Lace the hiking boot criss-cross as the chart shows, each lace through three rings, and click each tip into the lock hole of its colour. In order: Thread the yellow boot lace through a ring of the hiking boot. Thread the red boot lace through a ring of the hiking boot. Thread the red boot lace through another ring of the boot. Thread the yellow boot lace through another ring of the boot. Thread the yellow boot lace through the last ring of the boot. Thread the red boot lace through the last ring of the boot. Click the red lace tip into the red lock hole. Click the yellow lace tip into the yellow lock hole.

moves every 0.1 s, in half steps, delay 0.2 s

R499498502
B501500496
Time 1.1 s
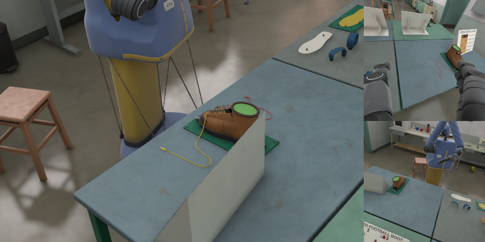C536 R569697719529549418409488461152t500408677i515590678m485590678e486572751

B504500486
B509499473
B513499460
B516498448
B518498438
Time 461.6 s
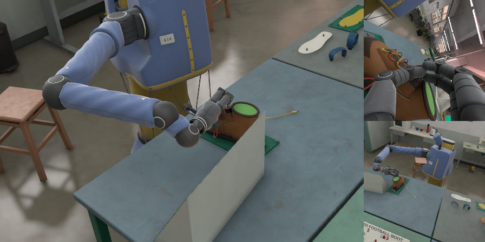C536 R515741597549512587541410490000t500492659i515504659m485507660e375719601

R502500501
hold
hold
hold
hold
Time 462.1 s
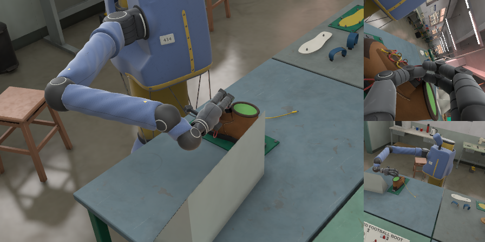C536 R516741597548510587542410487000t500492659i515504659m485508660e377720600

hold
R499498502490504500500
R499496504480508503500
R499494506473512509500
R499494506470514513500
R499494504468516514500
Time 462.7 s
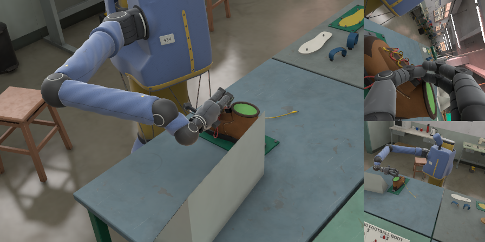C536 R516741597552522583544410496000t500492659i515504659m485508660e373713602

R501494504469516516500e478428520
R501494504469516516500
R501494506469514516500
R501496504480510509500
R500496502t500504497i500498499m500495497
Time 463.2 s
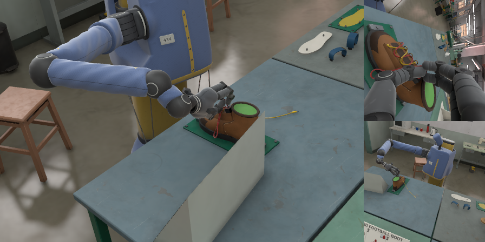C536 R516741598557550565556418513000t500492659i515504659m485508661e367696607

hold
hold
hold
R503496505489506507500
R504496507478510512500
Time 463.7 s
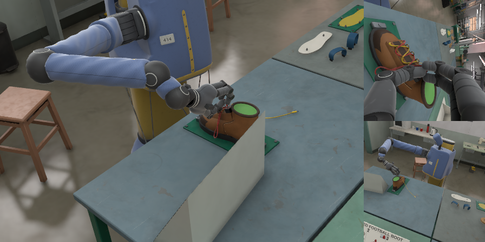C536 R516741597558553562557419515000t500492658i515504659m485507660e366694607

R502496508473512515500
R501496506473514515500t500502499i500499500m500497499
R503496505472514513500
R503498505472514513500
R501498506473514515500
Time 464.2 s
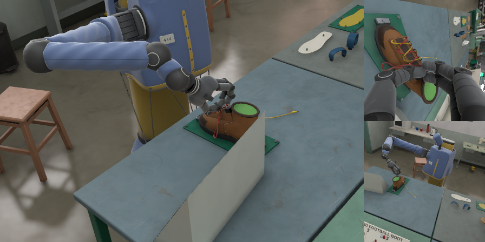C536 R516741598557571541568431525000t500492658i515504659m485507660e365684611

R501496506475512514500
R503496505483508508500
hold
hold
hold
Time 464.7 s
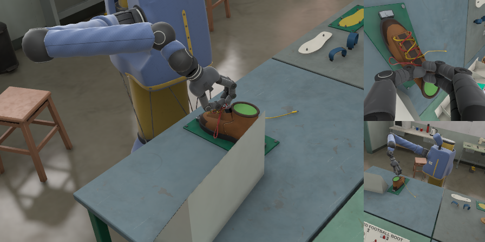C536 R516742598553581524576442529000t500492659i515504659m485507660e366678613

hold
R501496504
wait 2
R500498502
R502500501
R502500501
R502500501
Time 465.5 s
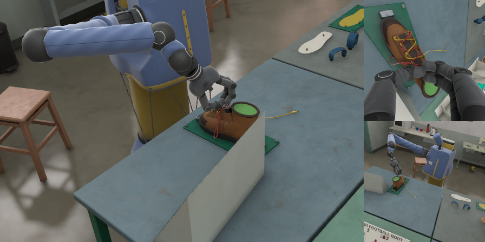C536 R516742598553581524576442529000t500492659i515504659m485507660e366678613

Re498500500
hold
hold
hold
hold
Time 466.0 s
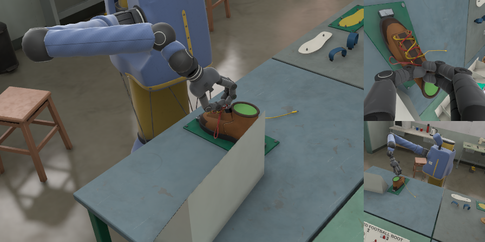C536 R517742598553581524576442529000t500492659i515504659m485507660e366677613

R495484505
R490472509
R483474504499500502500
R476488494498502507500
R465510476498504515500e504480507
R455530460497506519500e514476505
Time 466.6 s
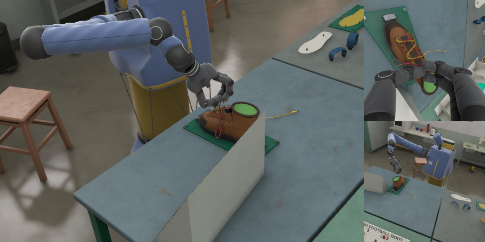C536 R513738598552582523577443529000t500492659i515504659m485507660e364676614

R445544444494508526500
R435552436493508529500
R430556433491508531500
R427560431492510533500e536478497
R429560431490510533500e542478496
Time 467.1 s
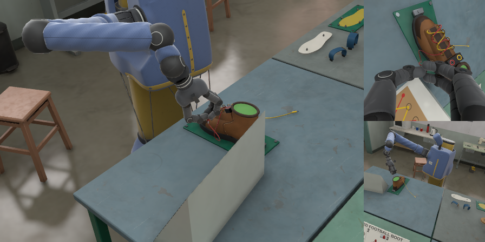C536 R498750583536592517588461526000t500492659i515504659m485507660e367671615

R432560432487510532500e546484493
R434558434489510530500
R440554441490508527500
R451548452491506523500
R467542465492504516500
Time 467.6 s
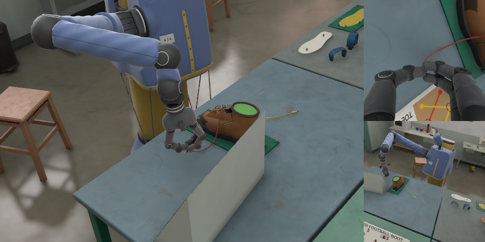C536 R478768562509599506598490520000t500492659i515504659m485507660e378667614

R476534479
R485526487e502512493
R488518493
R493510496
R495508497
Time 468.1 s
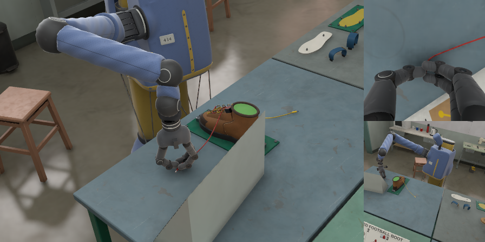C536 R471777556502600503598497518000t500492659i515504659m485507660e380669612

R495506497
hold
R500498502
hold
R500498502
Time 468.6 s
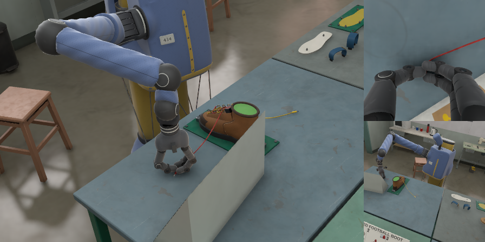C536 R470780555502600503598498518000t500492659i515504659m485507660e379670612

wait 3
Ri500500499
Rt500499499i500504500m500501499
Rt500495500i500508501m500505500
Rt500493500i500509501m500506500
Rt500493500m500506500
Rt500497500m500503500
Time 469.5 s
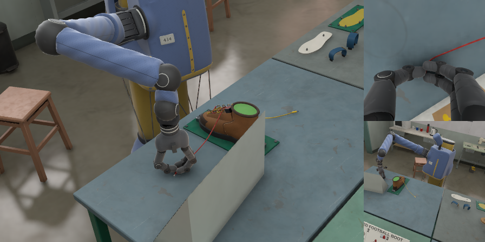C536 R470780555502600503598498518000t500489658i515509660m485510660e379671611

hold
hold
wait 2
R500484502
R502474500500502500500
R505470486500508500500
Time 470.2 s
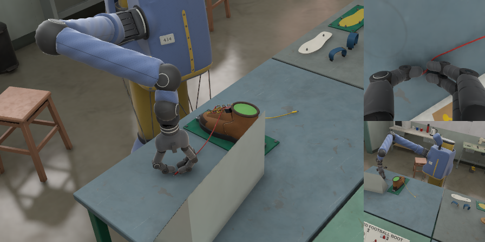C536 R470779555502600503598498518007t500485658i515514660m485514660e379670612

R505474470502516500500
R506476459504520499500
R508478457502520500500e539500490
R506484474500512500500
R502490493
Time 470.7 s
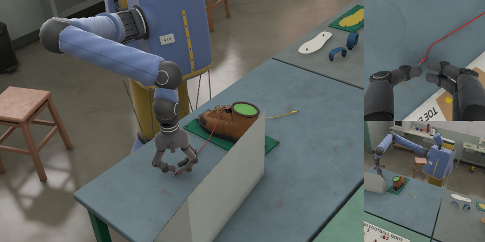C536 R471773546503600505600497504007t500485658i515514660m485514660e385669611

hold
hold
R499514531500512502500
R499528556500522502500
R498528552500522500500
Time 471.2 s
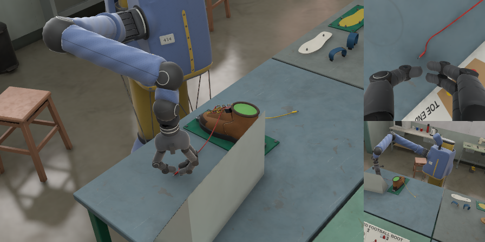C536 R471773547503600505600497499007t500485658i515514660m485514660e385669611

R498520535500516500500
R501520520
R502520510e499510496
R501512504
hold
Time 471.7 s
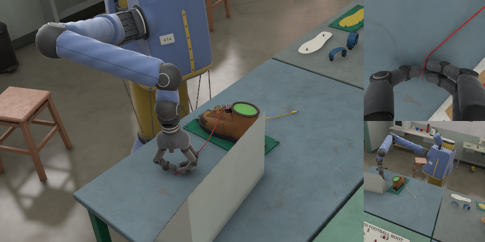C536 R471781555503600504599498487007t500485658i515514660m485514660e379673610

hold
Rt500505500i500495500m500495500
hold
Ri500495500
R500498502t500504501i500496500m500496501
Rt500505497i500495497m500496498
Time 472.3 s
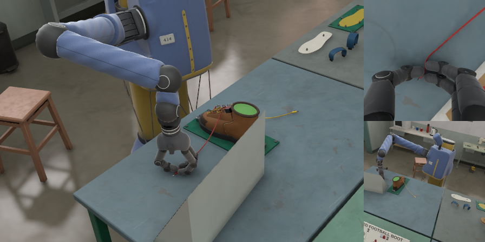C536 R471781555503600504599498487000t500489658i515509660m485510660e379673610

Rt500511493i500490494m500490495
R500500502t500511492i500490494m500490494
Rt500508495i500494497m500492496
Rt500505497i500496499m500494498
Rt500503498i500498500m500496499
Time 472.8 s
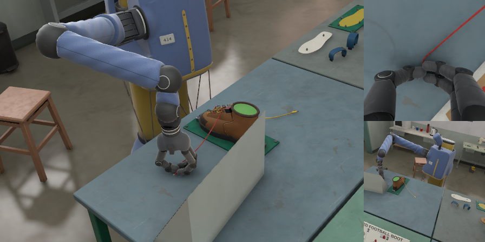C536 R471781555503600504599498487000t500492657i515505658m485508659e379673610

Rt500501500i500500501m500498500
hold
R500500502
hold
hold
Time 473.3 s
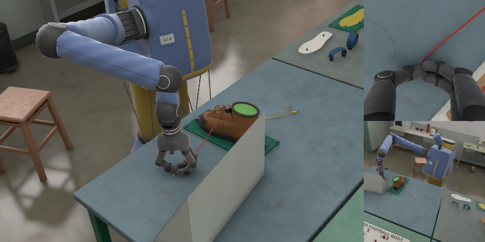C536 R471781555503600504599498487000t500492658i515505659m485508659e379673610

hold
R500498502
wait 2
R501494504
R501488504
R500480502t500502499
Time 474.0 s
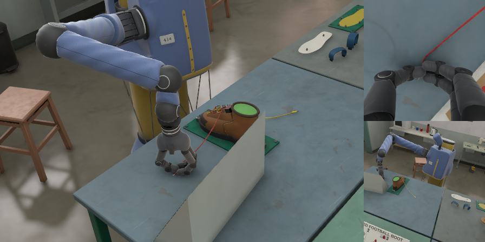C536 R471781555503600504599498487000t500492658i515505659m485508660e379673610

R500472502
R501462504e507474511
R500458502i500499500m500497499e512458516
R500470502e511472510
R500488502e505494503
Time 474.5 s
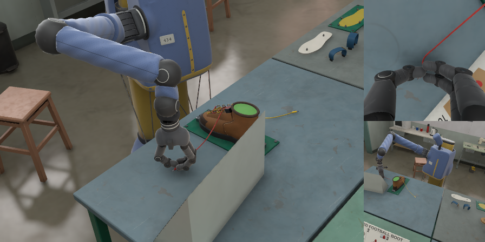C536 R471773556503600504599498487000t500492658i515505659m485508660e380667613

hold
hold
hold
hold
hold
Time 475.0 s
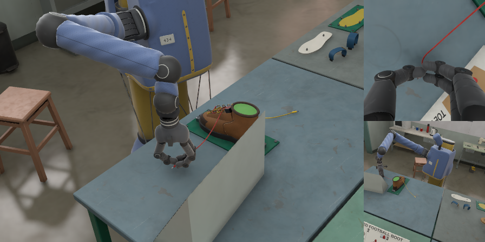C536 R471772555503600504599498487000t500492658i515504659m485507660e381665614

R501496504
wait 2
R500496502
hold
R500506502
R500526500
R500534500498500499500
R500526500
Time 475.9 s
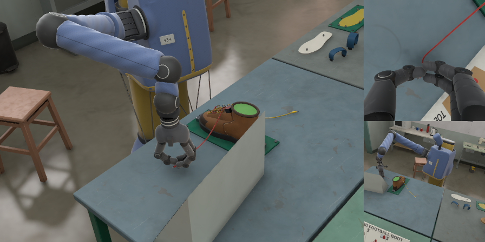C536 R471775555503600504599498487000t500492658i515504659m485507660e381667613

R500514502
R501510504
R501506504
hold
hold
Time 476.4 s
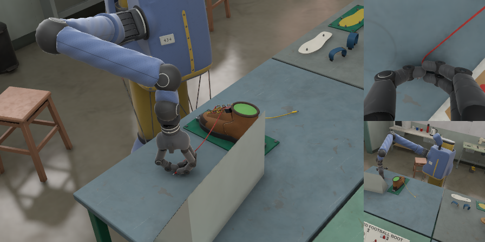C536 R471780555503600503599497487000t500492658i515504659m485507660e380670612

hold
Ri500500499m500498499
Rt500498499i500504500m500501499
Rt500494500i500508501m500505500
Rt500493500i500509501m500506500
Rm500506501
Rm500503500
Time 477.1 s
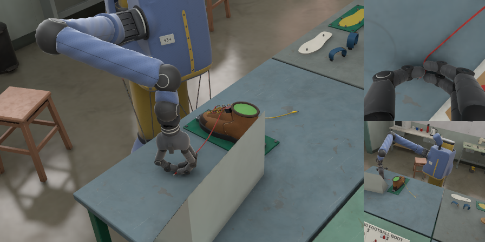C536 R471780555504600503599497487001t500487658i515511660m485511660e380670612

Rm500501500
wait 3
R500498502
R503500503
R503500503
R503500503
Rt500500501
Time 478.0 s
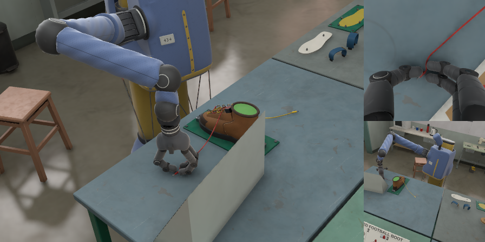C536 R471781555504600503599497487007t500485658i515514660m485514660e380670612

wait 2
Rt500505500i500495500m500495500
hold
Ri500495500m500495500
Rt500504500i500495500m500495500
Ri500495500
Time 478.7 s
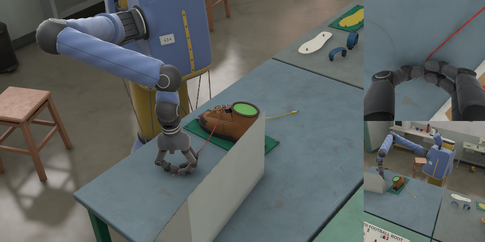C536 R472781555503600503599497487000t500489658i515510660m485510660e380670612

Rt500503501i500495500m500495501
Rt500502499i500498499m500498499
Rt500503498i500498498m500497498
Rt500504498i500498498m500496498
R500498502
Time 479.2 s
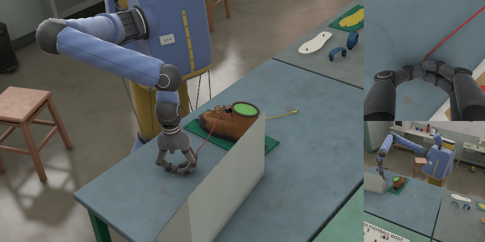C536 R472781555504600503599497488000t500491659i515505660m485507660e380670612

hold
hold
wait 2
R499494502
R499488502
R499480502
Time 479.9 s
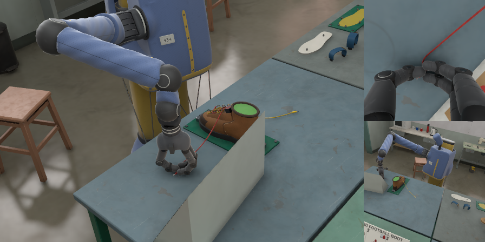C536 R472781555503600503599497487000t500491659i515505659m485507660e380670612

R501474504
R501464504
R500458502
R500470502
hold
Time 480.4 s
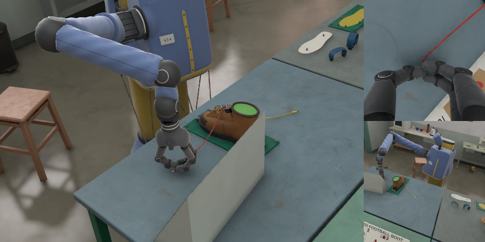C536 R471774555504600503599497487000t500491659i515505659m485507661e379667613

hold
hold
hold
R512452522508494492500e496486507
R525410541515486484500e487474515
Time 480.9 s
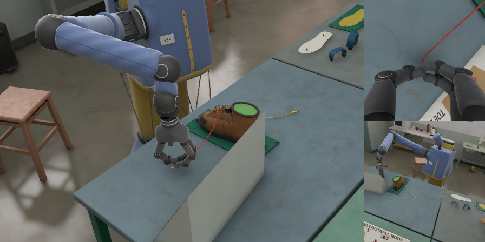C536 R471772555504600503599497487000t500491659i515505659m485507661e380667613

R528388549516484482500e492454527
R529394551518482481500e498452527
R534400553522478474500e490474519
R537412559527474467500e477500508
R543428566531470457500e466530496
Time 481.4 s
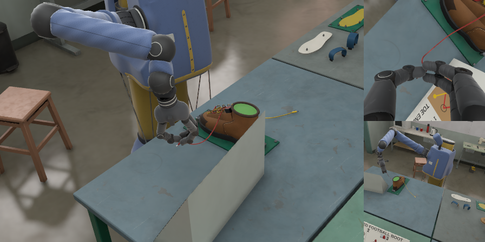C536 R478749566517597518599483499000t500491659i515505659m485507661e376656620

R553442573533466449500e459556483
R568462576530468447500e456580474
R578474575524474449500
R579486571522480454500
R573490564519482458500
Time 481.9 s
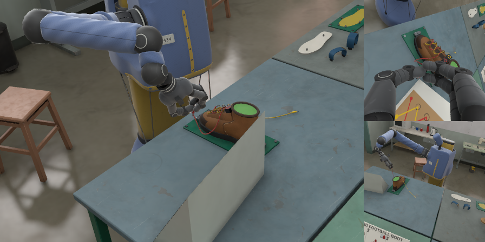C536 R491734583541578547584447515000t500491659i515505659m485507661e368665618

R562494553516486463500
R551498541513490468500
R538508528509494479500
R529518516505498488500
R522524507
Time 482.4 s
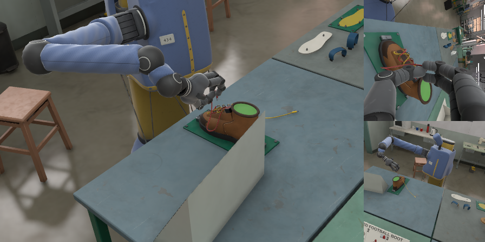C536 R510732600555553565557420516000t500492659i515504659m485507661e364692609

R515526502
R511518501
R509512502502500500500
R509510502
R506508501
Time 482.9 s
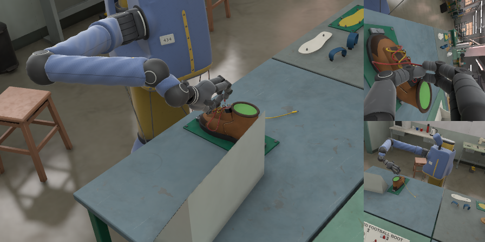C536 R515738600557550566555418515000t500491659i515504659m485507661e366696607

R504502501
hold
hold
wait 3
R503500503
hold
